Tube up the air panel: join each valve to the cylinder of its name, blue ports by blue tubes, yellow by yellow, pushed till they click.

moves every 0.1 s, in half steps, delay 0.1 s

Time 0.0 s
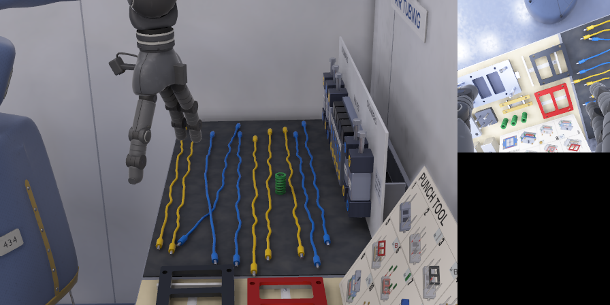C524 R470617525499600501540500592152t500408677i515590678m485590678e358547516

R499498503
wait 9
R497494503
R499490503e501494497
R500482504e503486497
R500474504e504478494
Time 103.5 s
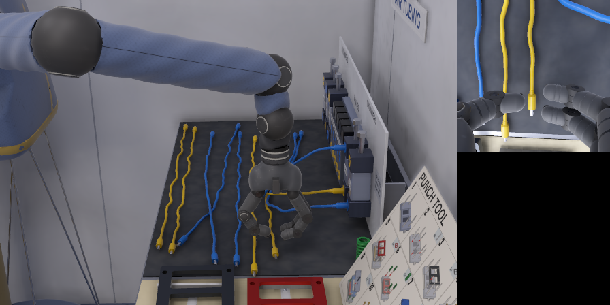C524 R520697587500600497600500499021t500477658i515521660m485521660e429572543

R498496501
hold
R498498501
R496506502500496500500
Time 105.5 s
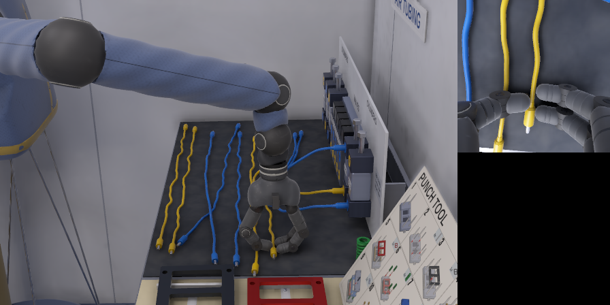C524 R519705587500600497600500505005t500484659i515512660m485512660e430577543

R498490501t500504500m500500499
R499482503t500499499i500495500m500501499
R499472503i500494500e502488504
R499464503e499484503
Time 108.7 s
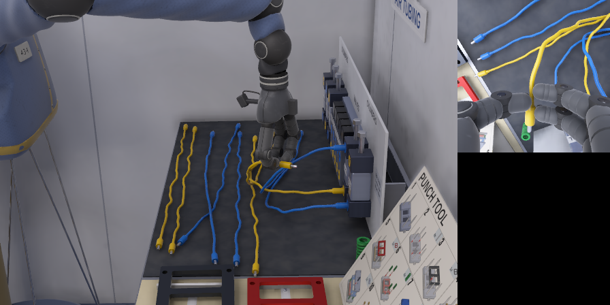C524 R522660603502600499544500590002t500486659i515508661m485512660e428550549

R523492527500464500500
R530500526500462500500
R535504523500464500500
R540508519500466500500e535498537
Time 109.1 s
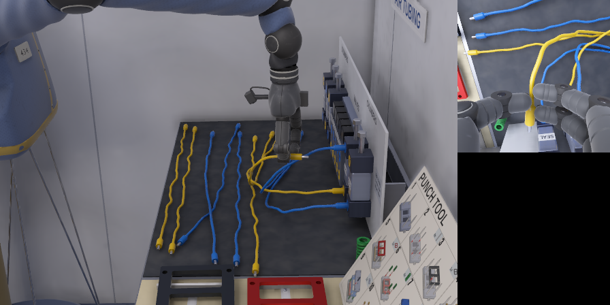C524 R528659608502600500517500599002t500486659i515508661m485512660e433547555

R549512515499476498500
R555512514499488498500
R551512510
R545510506
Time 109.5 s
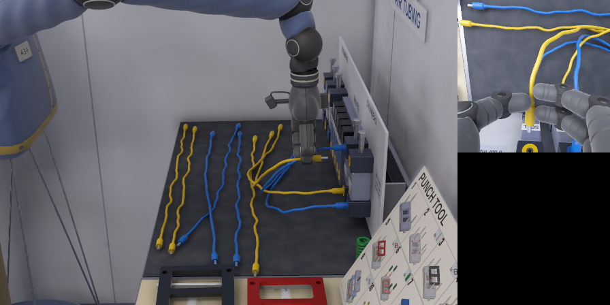C524 R541663611502600500502500600002t500486659i515508661m485512660e443548566

R532504503
R521500502
R510498502
R502496504499498498500
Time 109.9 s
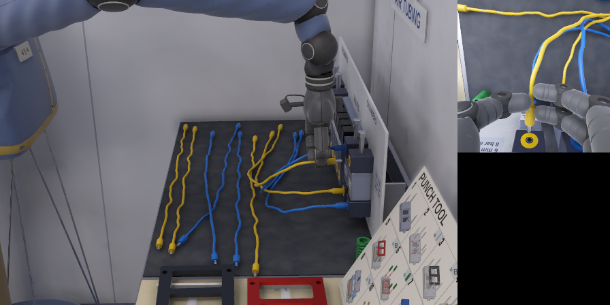C524 R547664611502600500502500600002t500486659i515508661m485512660e446550569

hold
hold
hold
R504494500501498502500
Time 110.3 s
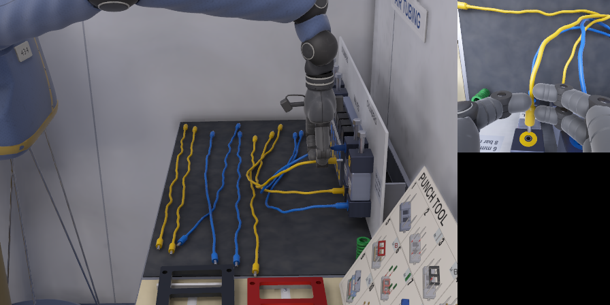C524 R547664612502600500501500600002t500486659i515508661m485512660e446550569

R509492500501496502500
R510492502
R507494501498500501500
R507498501
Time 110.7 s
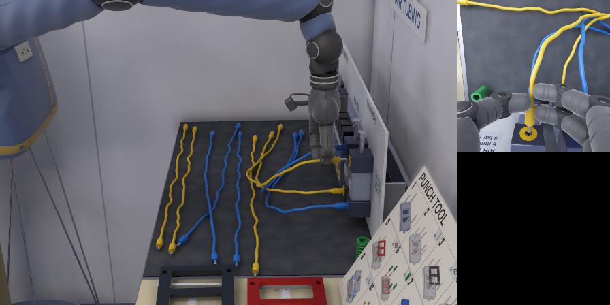C524 R549663611501600500499500600002t500486659i515508661m485512660e448550572

R505502502
R505502502e510506511
R503502503e510506511
R503496503e510506511
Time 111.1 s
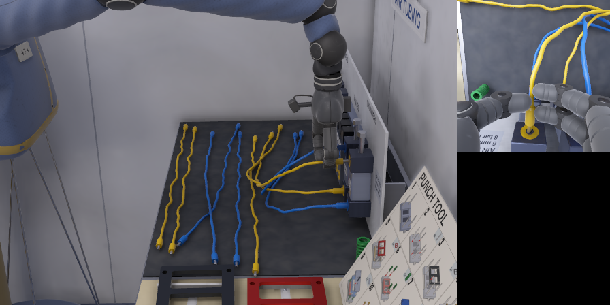C524 R551664611501600500500500600002t500486659i515508661m485512660e449550573

R503492503e506504508
hold
hold
hold
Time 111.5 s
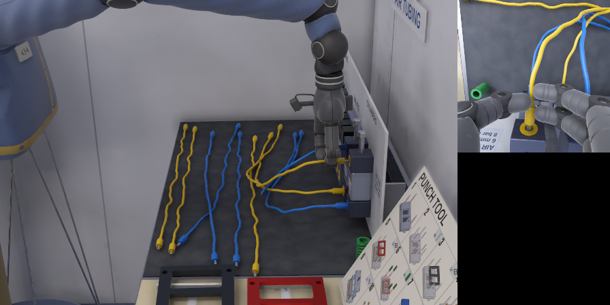C524 R551664611501600500500500600002t500486659i515508661m485512660e449549574

Rt500504498
hold
hold
R504496500
R510494498
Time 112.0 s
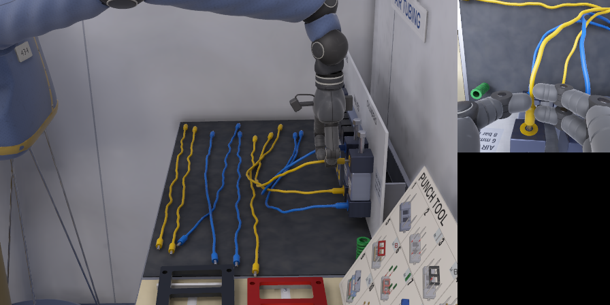C524 R551664611501600500500500600002t500486659i515508661m485512660e449549574

R513494499
R511496499
R512498501
R516496501
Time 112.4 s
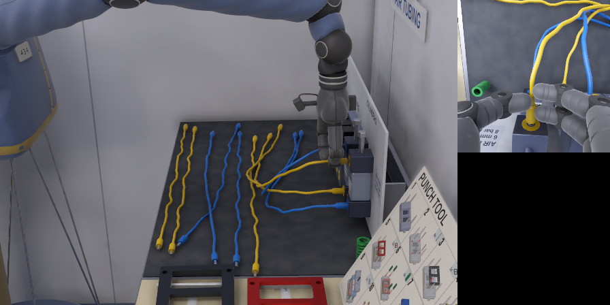C524 R553664611501600500500500600002t500486659i515508661m485512660e451550576

R517496503
R517496503t500505497m500496498
R512496503
R512496503
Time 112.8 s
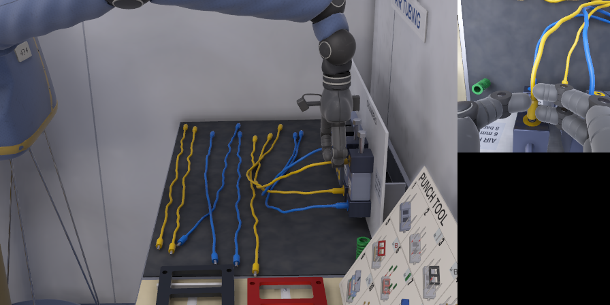C524 R555664611501600500500500600003t500485660i515508661m485513661e452551577

Rt500507496i500494497m500494497
hold
hold
R501496502t500508495i500493496m500493497
hold
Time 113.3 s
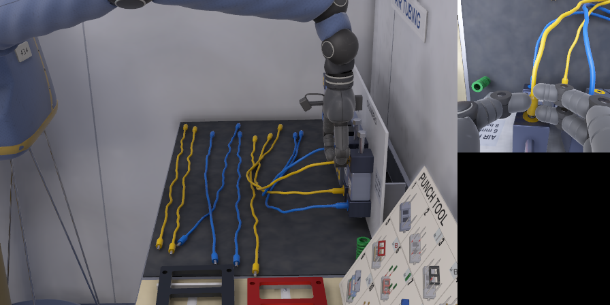C524 R556664611501600500500500600003t500485660i515508661m485513661e453551578

Rt500509495
hold
hold
R502498504t500507496i500495497m500494497
R502500504t500501497i500502498m500500498
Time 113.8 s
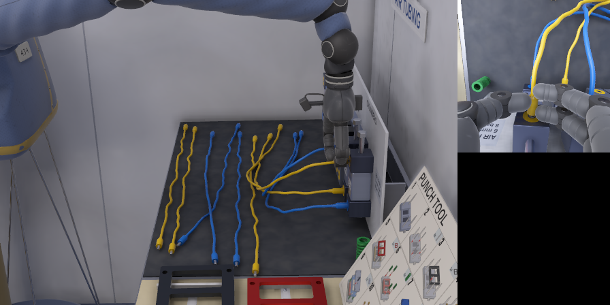C524 R556664611501600500500500600003t500485660i515508661m485513661e453551578

Rt500495499i500509499m500505499
Rt500493500i500512500m500507500
Rt500493501m500508501
Rt500496500m500508501
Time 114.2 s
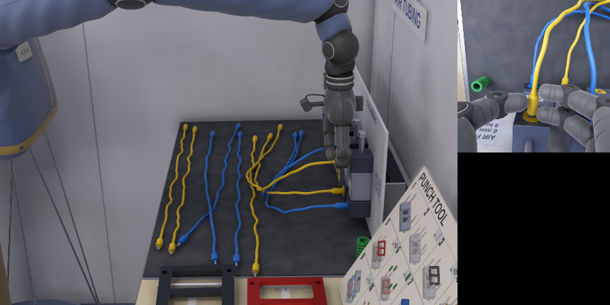C524 R557664611501600500499500600016t500479659i515519660m485516659e453551578

Ri500502500m500508502
Rm500506501
R493500503
R484504503
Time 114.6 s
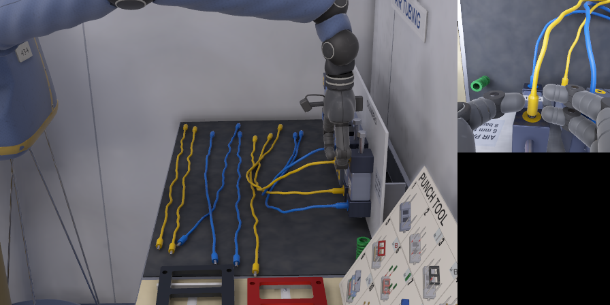C524 R557664611501600500499500600021t500477658i515521660m485522660e453551578

R479506503t500501500m500501501
R479504503m500497500
R488502503
hold
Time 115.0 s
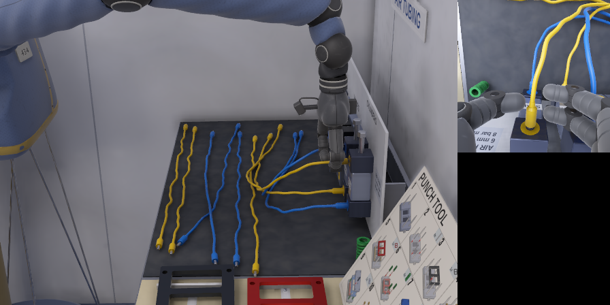C524 R553666611501600500499500600021t500478658i515521660m485523661e451551575

R497498503
hold
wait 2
Rt500504500i500495500m500495500
hold
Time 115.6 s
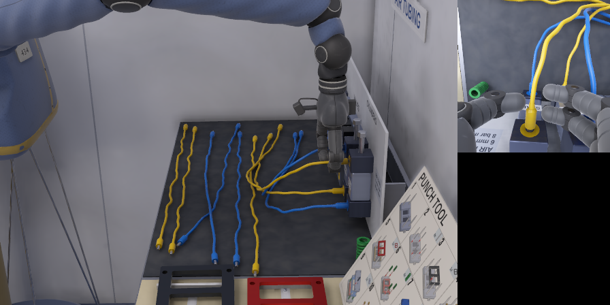C524 R553666611501600500499500600020t500478658i515521660m485521660e451551575

Rt500504500i500495500m500495500
Rt500503500i500495500m500495500
Rt500503500i500495500m500495500
Rt500503500i500495500m500495500
